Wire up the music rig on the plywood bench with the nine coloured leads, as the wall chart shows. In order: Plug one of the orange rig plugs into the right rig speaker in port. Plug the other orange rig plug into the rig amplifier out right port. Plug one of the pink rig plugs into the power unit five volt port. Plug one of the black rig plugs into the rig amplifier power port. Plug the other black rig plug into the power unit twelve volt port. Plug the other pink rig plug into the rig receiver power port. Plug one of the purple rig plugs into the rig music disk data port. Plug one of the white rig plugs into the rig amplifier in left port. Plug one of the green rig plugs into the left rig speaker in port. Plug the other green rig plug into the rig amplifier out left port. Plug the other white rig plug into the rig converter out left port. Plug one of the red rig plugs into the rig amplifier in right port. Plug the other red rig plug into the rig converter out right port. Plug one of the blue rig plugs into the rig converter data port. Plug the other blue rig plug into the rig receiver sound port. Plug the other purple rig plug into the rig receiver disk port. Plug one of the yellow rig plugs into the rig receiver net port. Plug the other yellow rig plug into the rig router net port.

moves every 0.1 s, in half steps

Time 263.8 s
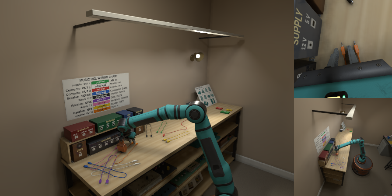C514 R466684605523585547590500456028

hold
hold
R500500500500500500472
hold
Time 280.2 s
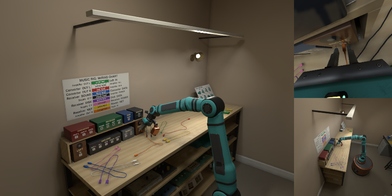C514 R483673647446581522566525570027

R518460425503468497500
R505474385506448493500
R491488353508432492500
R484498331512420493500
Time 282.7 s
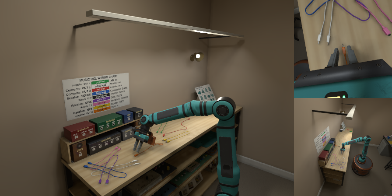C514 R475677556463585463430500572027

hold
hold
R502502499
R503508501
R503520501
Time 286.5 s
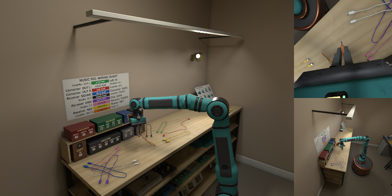C514 R482649565507599486411500454010

R511430519509376505500
R510430518504378505500
R508432518502378504500
R502446519501376502500
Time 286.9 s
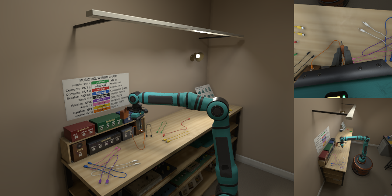C514 R483638568511599496462500407010

R496464521500376500500
R486488523501376497500
R476512526500376496500
R468530527503378492500
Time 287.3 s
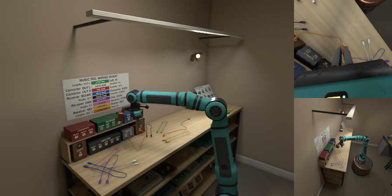C514 R480636572512599504533500405010

R462542527505378491500
R460546528510378489500
R458548529515376489500
R457548532519376489500
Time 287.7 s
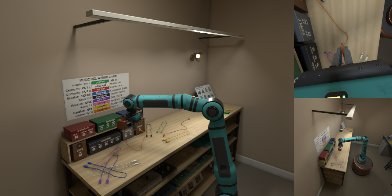C514 R473644577511598519586500449010

R455546532525376492500
R453546531529376496500
R449546528531378502500
R448546527531382506500
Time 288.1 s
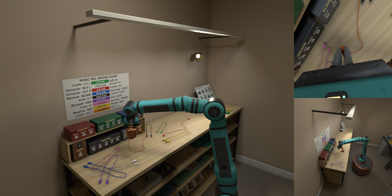C514 R465653582493593536598500517010

R446546526531388511500
R448546525525404513500
R449546524522424515500
R448550527514450513500
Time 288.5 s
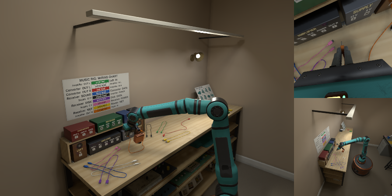C514 R457660586470587539578500562010

R448554531511470510500
R445560539
R446562541
R450556541
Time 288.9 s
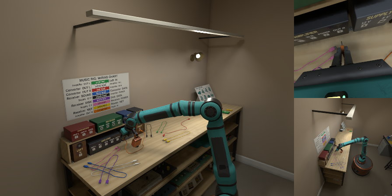C514 R447671593461584538570500572010

R459544535
R471528528
R480518519
R488508514
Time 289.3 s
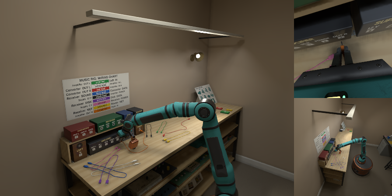C514 R441676598461584538570500572010

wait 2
R501496502
R500496500
hold
R500498500
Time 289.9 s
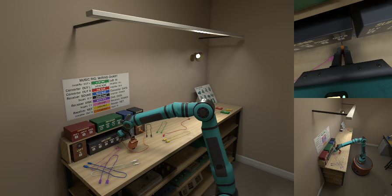C514 R441677598461584538570500572010

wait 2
R501496502
R500496504498498501500
R497498508
R494498511
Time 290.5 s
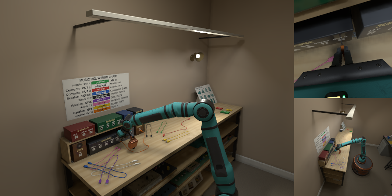C514 R440677599461584538569500572010

R490498513
R488496512
R487496514
R485498515
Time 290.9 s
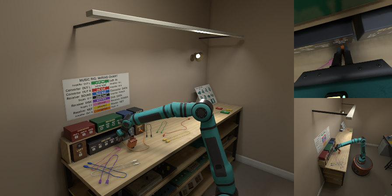C514 R439677601461584537569500572010

R485498515
R485500515
R485500515
hold
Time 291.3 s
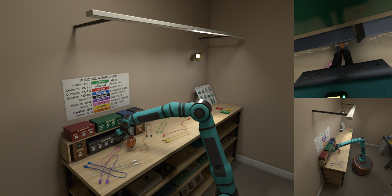C514 R437677602462585537569500572010

R494500507
R497500503
R500500500
R502500499
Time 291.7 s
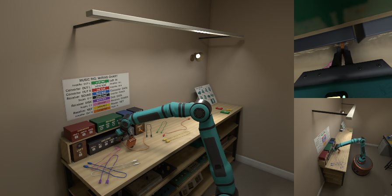C514 R437677602461585537569500572010

R504500498
hold
hold
R502498499500500500513
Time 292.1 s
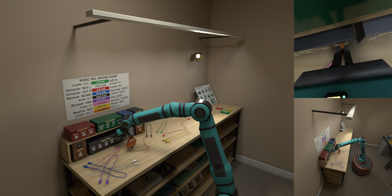C514 R437677602460584537569501572010

hold
R502498499
hold
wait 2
R506492498
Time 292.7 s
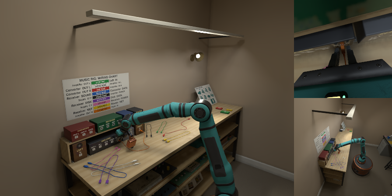C514 R437677602460584537569500572023

R510482493
R522460480500502500500
R533438466500506500509
R539424455500518500500
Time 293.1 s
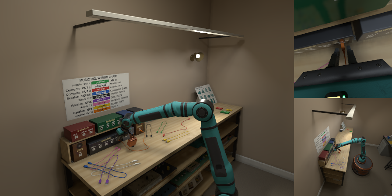C514 R440672599461584538570500572032

R540426450500536500500
R525446452499560498500
R513468453499580498500
R499488457499598498500
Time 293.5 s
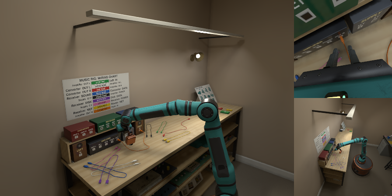C514 R444662591473585546587500549032

R491500458500606500500
R485514461500610500500
R480526463500606500500
R478540475499592498500
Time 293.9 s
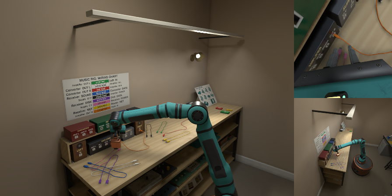C514 R442664585504585553600501491032

R474552485499572498500
R475556502499546498500
R475554513500526500500
R483540516
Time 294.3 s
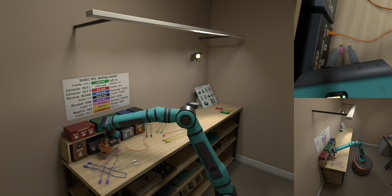C514 R437673584522585548591500459032

R488526514
R494512507
hold
hold
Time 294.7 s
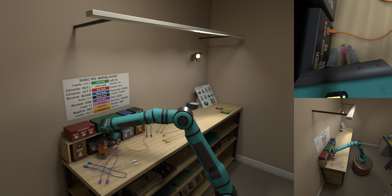C514 R436677585522585548590500457032

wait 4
R503496503
hold
hold
hold
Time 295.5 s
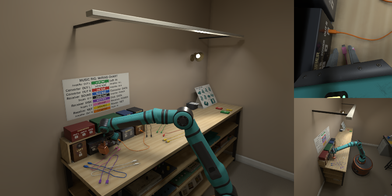C514 R435677586522585548591500458032

R503502501500500500496
R503508501
R503520501
R500530500
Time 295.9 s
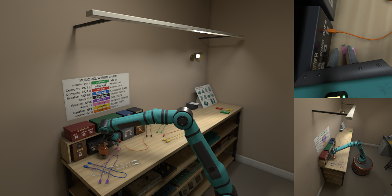C514 R435678586522585548591500458028

R500534500
R502532499
R503522501
hold
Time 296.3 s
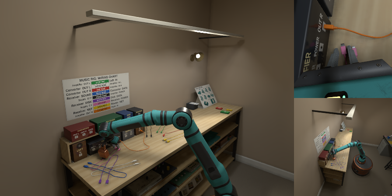C514 R435684586523585548591500457028

R503504501
hold
hold
hold
hold
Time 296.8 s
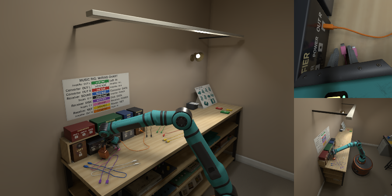C514 R435685586522585548591500458028

R503496501498500501472
hold
hold
hold
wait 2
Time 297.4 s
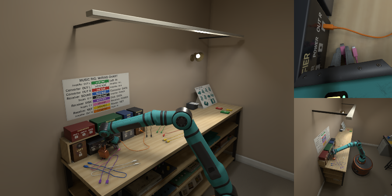C514 R435685586522585547591500457015

R507492495
R512486488
R523468473
R529448457498500501500
